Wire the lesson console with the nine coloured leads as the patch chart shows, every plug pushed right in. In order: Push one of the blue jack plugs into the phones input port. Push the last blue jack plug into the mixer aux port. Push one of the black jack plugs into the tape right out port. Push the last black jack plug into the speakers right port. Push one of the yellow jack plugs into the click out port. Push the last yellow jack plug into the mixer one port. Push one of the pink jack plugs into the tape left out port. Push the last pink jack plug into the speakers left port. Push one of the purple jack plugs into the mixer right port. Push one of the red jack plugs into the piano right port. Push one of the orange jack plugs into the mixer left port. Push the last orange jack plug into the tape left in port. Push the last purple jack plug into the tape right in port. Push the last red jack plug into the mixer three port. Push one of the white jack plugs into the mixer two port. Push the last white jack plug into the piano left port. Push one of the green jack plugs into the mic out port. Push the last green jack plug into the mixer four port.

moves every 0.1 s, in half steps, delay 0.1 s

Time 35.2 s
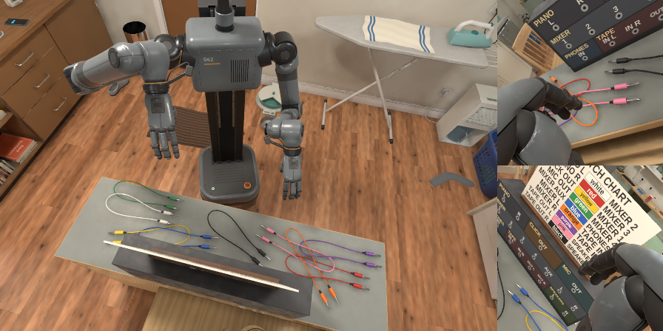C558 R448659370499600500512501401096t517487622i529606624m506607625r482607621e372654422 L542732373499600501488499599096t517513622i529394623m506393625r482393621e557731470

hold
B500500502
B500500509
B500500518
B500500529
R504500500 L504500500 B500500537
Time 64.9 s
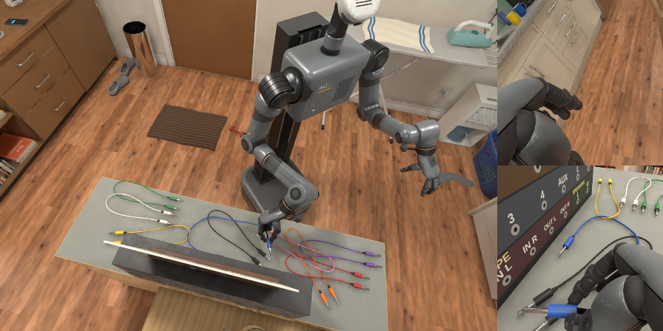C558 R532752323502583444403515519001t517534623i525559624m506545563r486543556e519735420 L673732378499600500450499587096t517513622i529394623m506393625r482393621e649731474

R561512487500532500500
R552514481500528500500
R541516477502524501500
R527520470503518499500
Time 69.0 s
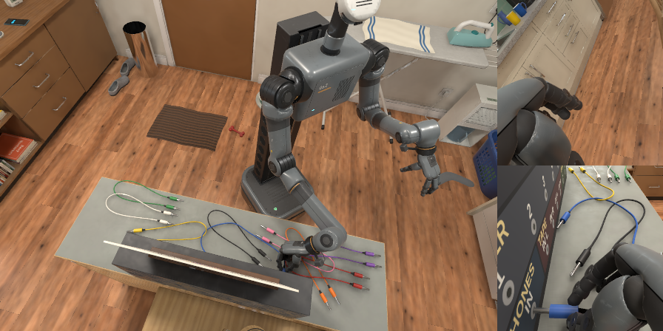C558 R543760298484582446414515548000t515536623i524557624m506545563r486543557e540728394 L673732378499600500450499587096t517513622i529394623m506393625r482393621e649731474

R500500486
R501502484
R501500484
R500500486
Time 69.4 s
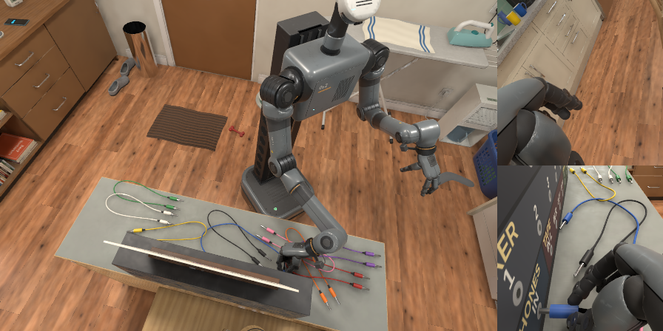C558 R543760296484582446414515549000t515536623i524558625m506545563r486543557e541727392 L673732379499600500450500587096t517513622i529394623m506393625r482393621e649731474

R500502486
hold
R500502488
hold
Rt509523491i498474487
Rt509520492i498477489
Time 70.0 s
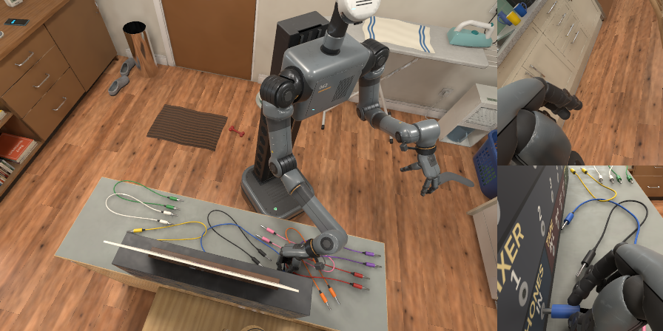C558 R543760296484582446414515549000t514537622i524558625m506545563r486543557e541727391 L673731379499600500450500587096t517513622i529394623m506393625r482393621e649731474

R500502496t508517494i498480491
R500502500t506511496i499486494
Rt502504499i500495498
Rt499500500i500501500
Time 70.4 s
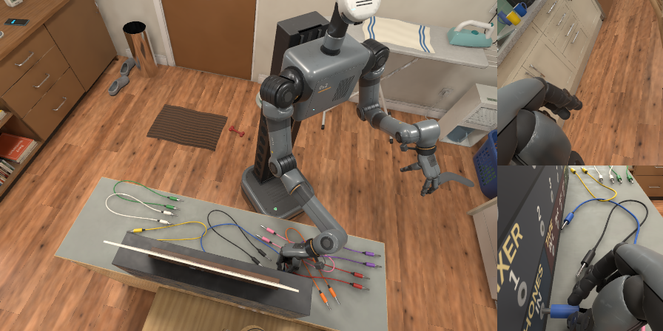C558 R543760296484582446414515548000t515536623i524558625m506545563r486543557e541727392 L673732378499600500450499587096t517513622i529394623m506393625r482393621e649731474

Rt499500500i500501500
Rt500499500i500501500
Rt500498500i500501500
Ri500501500
hold
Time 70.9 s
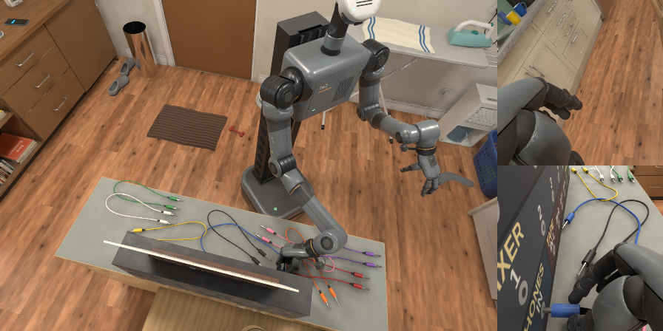C558 R543760296484582445414515548003t514534623i525562625m506545563r486543557e541727392 L673732378499600500450499587096t517513622i529394623m506393625r482393621e649731474

hold
R500500507499504497500i500500499
R500500514499506494500
R501500520499508490500
R500502522499510490500t501499500m500500501r500500501
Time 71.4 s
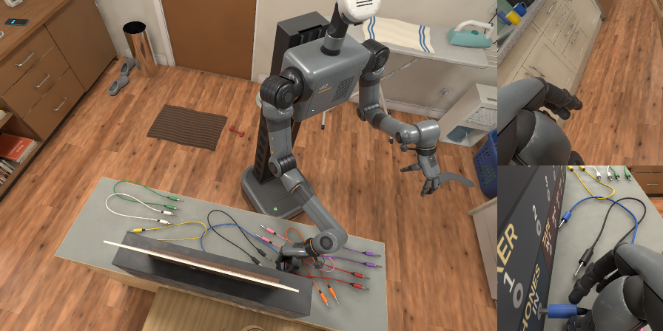C558 R543760297485582445415517550004t514533623i525562624m506545563r486543557e541727393 L673732378499600500450499587096t517513622i529394623m506393625r482393621e649731474

R500502519498510492500i500500501m500499504r500499503e497506512
R499504513500508493500t502498501m500499507r500499505
R498502506500504496500m500499507r500499505
Rm500500506r500499505
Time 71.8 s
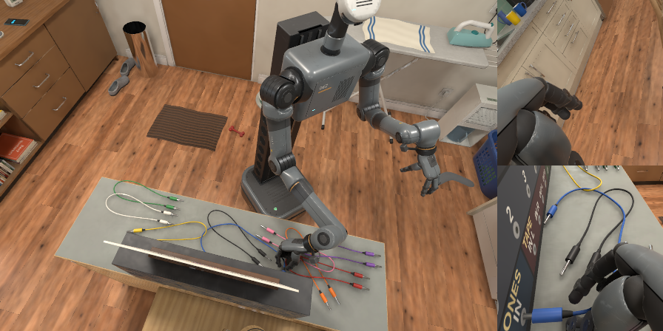C558 R543761301487583446420524555005t516532623i525562625m506544569r487542561e541729396 L673732378499600500450499587096t517513622i529394623m506393625r482393621e649731474

R502500501m500500504r500499505
Rt501504500i500497500m500500503
Rt501506500i500495500
Rt500506500i499494500
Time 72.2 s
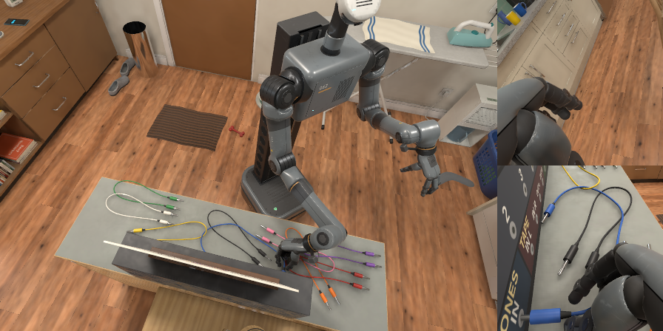C558 R543761301487583446420524556003t517533624i525560625m506544574r487540566e541729396 L673732378499600500450499587096t517513622i529394623m506393625r482393621e649731474

Ri499494500
Rt500500499i499494500
Ri499494499
Ri499493498
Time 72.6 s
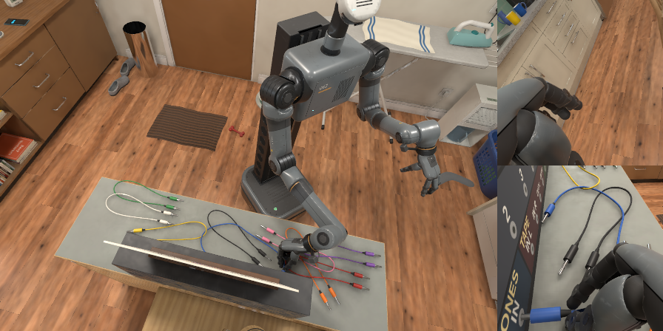C558 R543761301487583446420524556000t516535624i524554626m506544575r487540566e541729396 L673732378499600500450499587096t517513622i529394623m506393625r482393621e649731474

Rt501506499i500495498
Rt501510498i499492497m500500498r500500498
Rt501513496i499489495m500500497r500500497
Rt501510497i499490496m500500497
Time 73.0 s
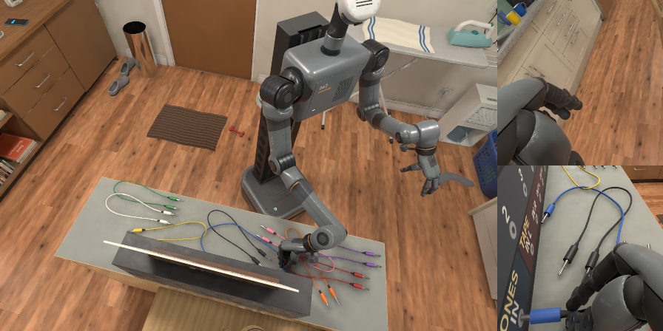C558 R543761301487583446420524556000t516536623i524552625m506544573r487541565e541729396 L673732378499600500450499587096t517513622i529394623m506393625r482393621e649731474

Rt501508498i499493497m500500497r500500497
R499500497t501509498i499491497m500500497r500500497
R500498496i499491496m500500497
R499500490t502509497i499490496m500500497r500500497
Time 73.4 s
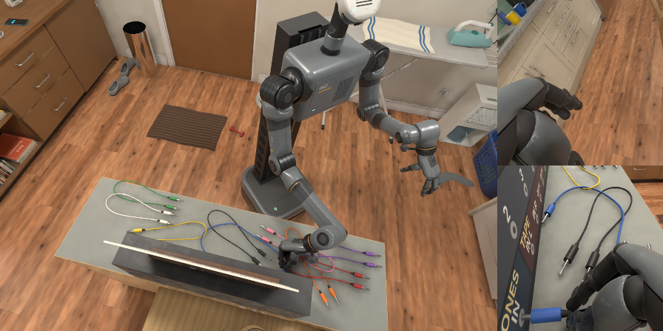C558 R543761301487583446420524556000t516537624i524552625m506544569r487541561e541729396 L673732378499600500450499587096t517513622i529394623m506393625r482393621e649731474

R500500486t502512496i499487495m500500497
R499500483t503513496i499485494m500500497r500501497
R499502480t504514495i498483493m500500497
R497502475t505515495i498481492r500501498
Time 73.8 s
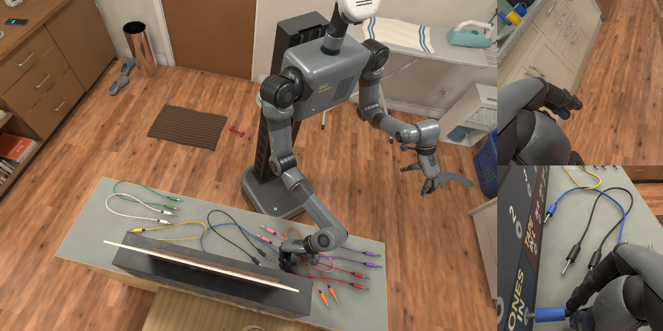C558 R543760300487583446420523556000t512540622i524553625m506544565r487541558e542728394 L673731379499600500450500587096t517513622i529394623m506393625r482393621e649731474

R496504473t506516494i498479490m500501498r500501499
R497504475t508516494i498478489r500501499
R496506473t508512496i499481492
Rt507507498i499487495m500500501r500500501
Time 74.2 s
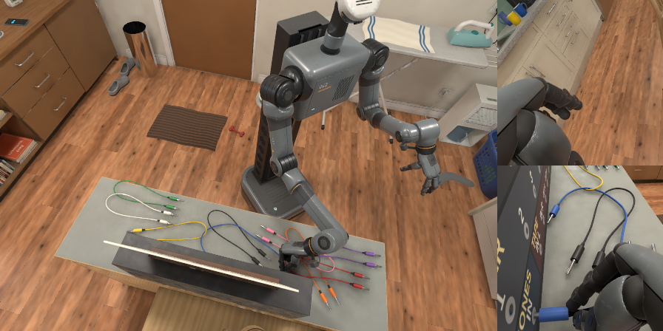C558 R543760297486583446421523556000t510542622i524553625m506545563r486542557e542726392 L673731379499600500450500587096t517513622i529394623m506393625r482393621e649731474

Rt507504500i499491497m500499503r500499502
Rm500499504r500499504
hold
R498508484i499489496m500500503r500499503
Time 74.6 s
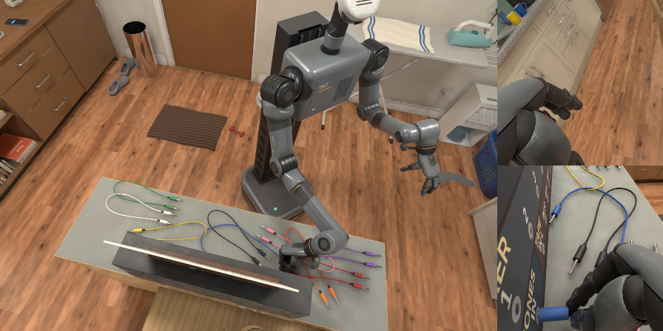C558 R543760297487583446421524556000t512541623i524553626m506544567r487541560e542726391 L673731379499600500450500587096t517513622i529394623m506393625r482393621e649731474

R497506482
R497506479t505506499m500500502
R496504476
R495504478
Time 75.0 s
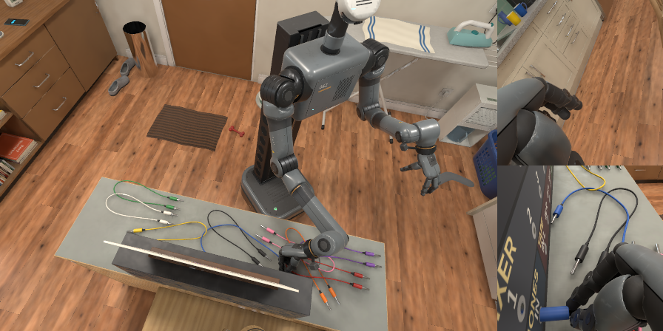C558 R543759296487583447421523556000t513541623i524554626m506544570r487541562e542726390 L673731379499600500450500587096t517513622i529394623m506393625r482393621e649731474

hold
hold
hold
R498506489
R498506496
